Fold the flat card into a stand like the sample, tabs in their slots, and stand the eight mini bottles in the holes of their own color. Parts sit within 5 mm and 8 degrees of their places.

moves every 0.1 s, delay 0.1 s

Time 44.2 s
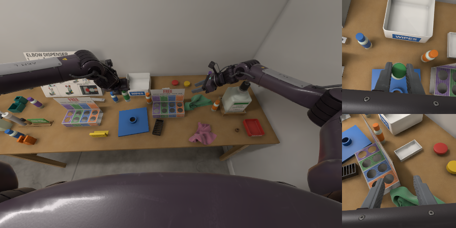C558 R536636379433568530546506589050e610565289 L441629369496585552600500508023e394542287 E500557

R513500495497518499500 L552499505500509500500
R513499495497518499500 L551500504500509500500
R513500495497517498500 L551499504500509499500e532500522
R513499495498517498500 L551500503500509499500e534500521
R513501494497518498500 L550501503501509500500e536502520
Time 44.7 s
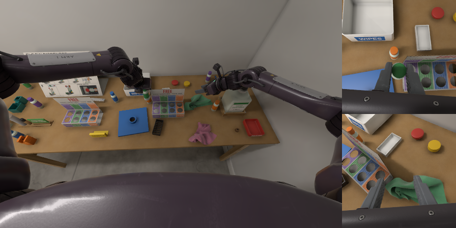C558 R543636377447572545571509570050e616565282 L467629372504585552600500492023e406542297 E500557

R513500494497518498500 L545510503501508500500
R513499494498518498500 L537522503500506500500
R513500494497517498500 L524530502500504500500
R513501494497517498500 L509532500
R512500494497518498500 L499524499
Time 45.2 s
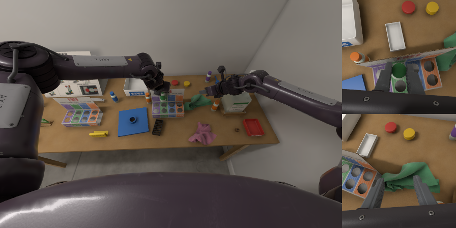C558 R552637375469577556592509538050e619565277 L490640375510585551598501479023e423549306 E500557

R512499493497518498500 L497510498
R513499493497518498500
R514501492497518498500
R514502492497517498500
R514502493497517498500
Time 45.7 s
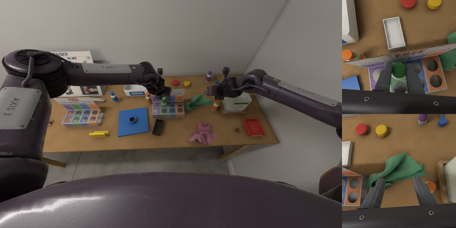C558 R559638372490580559599507507050e619565278 L490645375511585551598500479023e424551306 E500557

R513503493497518498500
R514506492497518498500
R514508491498518498500
R515511490498518497500
R513512491497516498500
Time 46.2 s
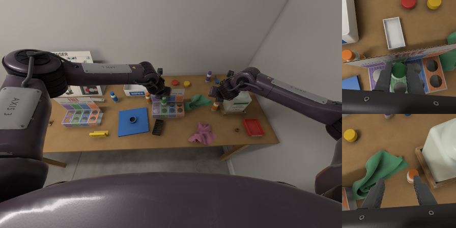C558 R568641367514583554595503470050e615568282 L490645375511585551598500479023e424551306 E500557

R511510492497513499500
R507506495499509499500
R503502497
hold
hold
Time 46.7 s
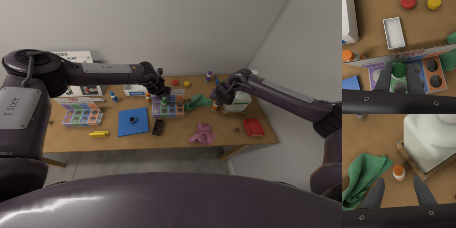C558 R573646365524584548589500454050e613570284 L490645375511585551598500479023e424551305 E500557

hold
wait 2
R497499500 L498499499
R497498500 L497499499
R498498500
hold
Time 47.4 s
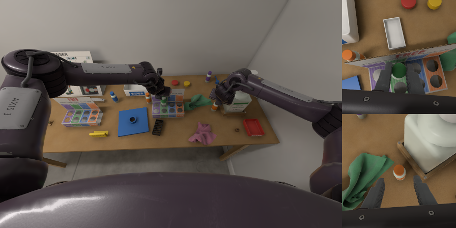C558 R572646365524584548589500455050e612570285 L490645375510585551598501479023e423551305 E500557

hold
R502508503 L500502498
R505518508 L501505497
R506523511 L501506498
R506523512 L500506499
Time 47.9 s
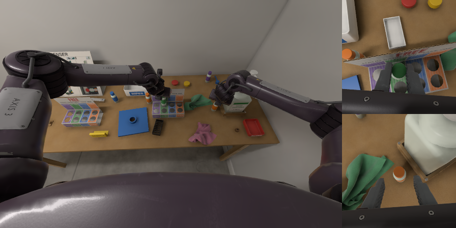C558 R574651368525584548589500454050e611572285 L490646374510585551598501479023e424552306 E500557

R506522511500500500500 L499508498
R505519509 L499510498
R502511505 L499506498
R501502501
hold
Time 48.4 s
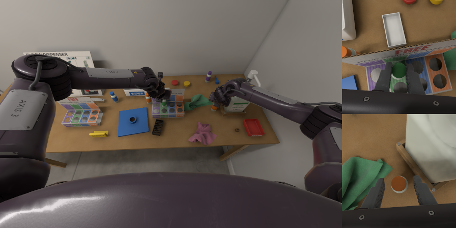C558 R576661373525585547589500454050e608575286 L490651374510585551598501479023e425554306 E500557

R499498498500500500470
hold
hold
hold
hold
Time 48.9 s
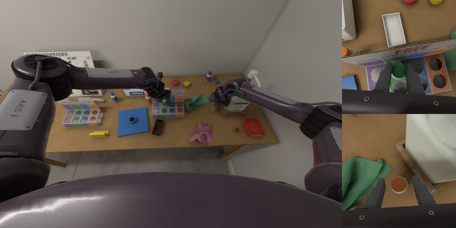C558 R576661373524585548589500454033e608575286 L490651374510585551598501479023e425554306 E500557

hold
hold
hold
R499498499500500500495 L499515499
L499528499
L499524498
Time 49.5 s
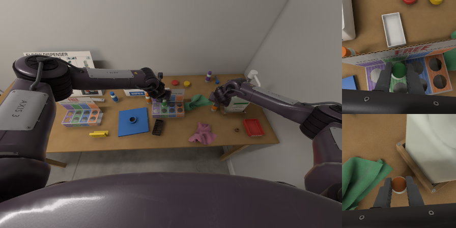C558 R576661374524585547589500454024e608575287 L490653374510585551598500479023e425556306 E500557

L499512499500500500511
hold
L499500498
hold
hold
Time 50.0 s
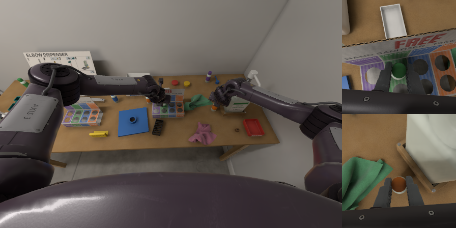C558 R576661374524585547589500454024e608575287 L490660374510585551598501479030e427560306 E500557

hold
R499497499 L499497498
R498486499 L498485493
R496474499500499500500e502489503 L495473489501500500516e489484500
R486464499500495499500 L483467491501498500500e482479496
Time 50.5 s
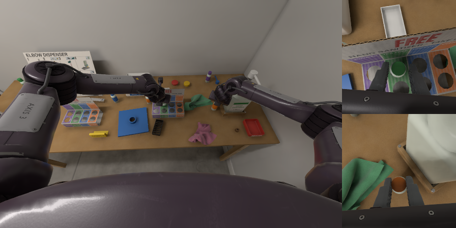C558 R576657374524585548589500455024e608574286 L490656372511585551598500479034e426558305 E500557

R475460499500491499500 L470468495501495500500e476481493
R468460501500489500500 L457478501501492499500e472487490
R465463501500488500500 L448491505501491500500
R461467502500486500500 L446498507501491500500
R457473502500484500500 L446500507501491500500
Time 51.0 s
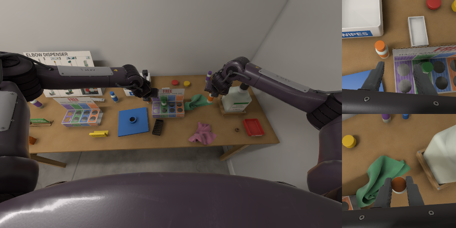C558 R559635374513584552597500475024e607566291 L466645373503584554600501493050e408549299 E500557

R455481501500483500500 L446500507502491500500
R454489500500483500500 L446501506502492500500
R453494501500483500500 L446501506502492500500e481499487
R453498501500483500500 L446501506502491500500
R453501501500483500500 L447500507502491500500
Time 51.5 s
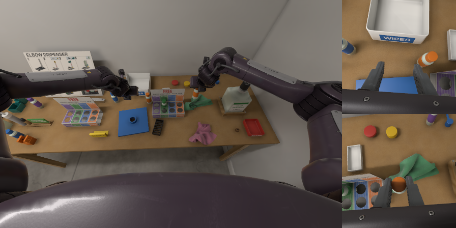C558 R533630375496585553600499508024e599565298 L437646377494582557600500510050e396549289 E500557

R455506501500484501500 L447501506501491500500
R462517500500486501500 L447500506501491500500
R472528499501489500500 L448501506502491500500
R486532499501494500500 L457500505502493500500e495501496
R497528499 L467499503501494501500
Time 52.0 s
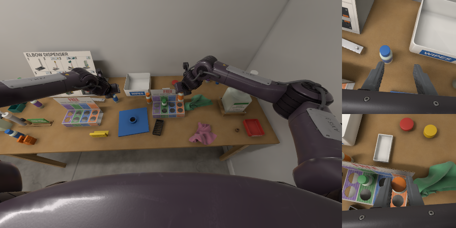C558 R515639376485585551595499530024e591569301 L410647380486581557597499525050e390551283 E500557

R502516498 L483497502
hold
hold
L501499498
R500499499
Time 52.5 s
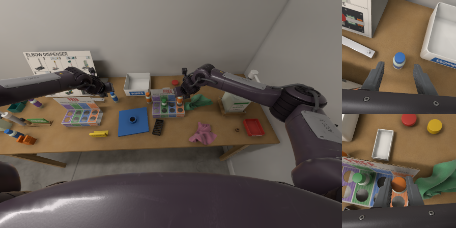C558 R515645376484584551595499530024e590572301 L404646381483580557596500528050e389550282 E500557

hold
hold
hold
R503499498
R504499498 L503498498
hold
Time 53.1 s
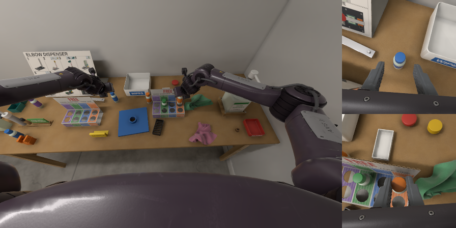C558 R515645376484584551595499530024e590572300 L404646381483580557596500528050e389550282 E500557

L502498499
hold
hold
R500504499 L499507505
R500509499 L498516510
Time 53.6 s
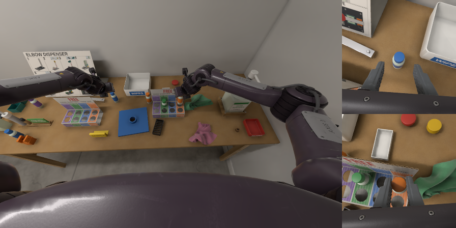C558 R516645376484584551595499530024e591572301 L404648382483580557596500529050e390551283 E500557

R501513499 L498521513
R501513499 L498521514
R501508498 L497520513
L498517511
L499509505
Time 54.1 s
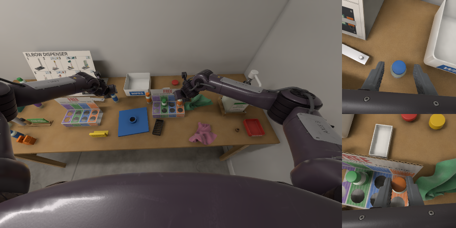C558 R516651375484584551595499530024e590574300 L402659389483581557596500528050e396557289 E500557

L500501500
hold
L501498499500500500470
hold
hold
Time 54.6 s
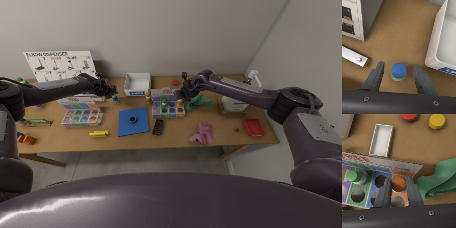C558 R516651375484584551595499530024e590574300 L402660390483581557596500528050e398559290 E500557

hold
hold
hold
hold
hold
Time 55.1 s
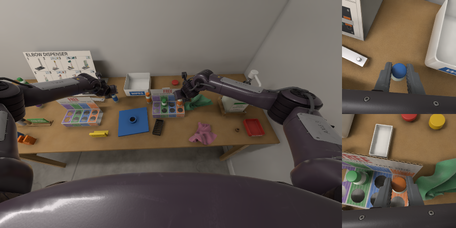C558 R516651375484584551595499530024e590574300 L402660390483581557596500528024e398559290 E500557

hold
L501498499501500500495
hold
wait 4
R501514499e494503501
R501527499
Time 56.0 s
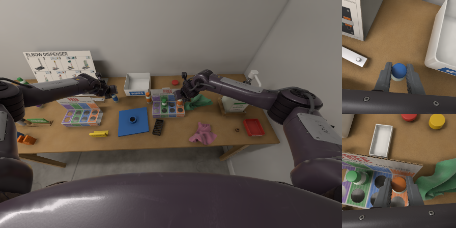C558 R516651376484584551595500530024e590574300 L402660390483580557596500528024e398559290 E500557

R501523499
R501512498500500500510
L501498498
R501500498
hold
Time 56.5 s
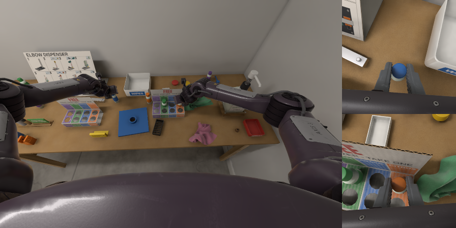C558 R516660375484585551595499530024e588577299 L402661390483580557596500528024e398559290 E500557

hold
hold
R501497498 L501496499
R502487494 L502484498
R505475490500500501516 L506470498500501500500
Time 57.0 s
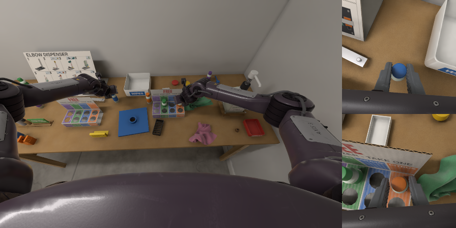C558 R516658374484585551595499530034e589577299 L402658390483580557596500528024e397558289 E500557

R514465488500502501500 L517460496500503500500
R523460488500504500500 L528456494500504500500
R531460492500505500500 L534457491500505500500
R536463495500506500500 L537460489500506500500e499480499
R539466496500507500500 L540468484499507500500
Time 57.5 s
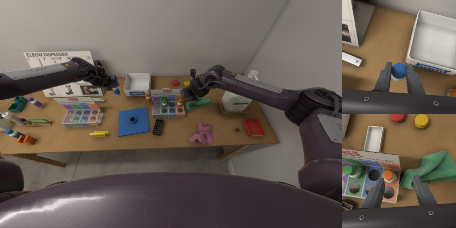C558 R527640370487584552597500525050e599570296 L414638388488580559598499522024e393549286 E500557

R540468496500507500500 L542476477499507500500
R543472495500508500500 L543486470500506500500
R546478494500509500500 L543493467500506500500
R549486494500509500500 L545498469500506500500e507496507
R551494495500510500500 L548499474500506500500
